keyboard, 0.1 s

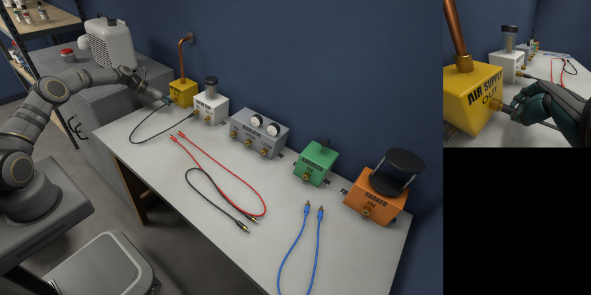R -237 602 942, 42 78 47, 74 0 -67, 4, tips 6 33 104, 19 48 103, 3 50 101. Base. Camera 651, 2 69 72, 100 -3 0

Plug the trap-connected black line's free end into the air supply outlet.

> a1 r1 s2 x4
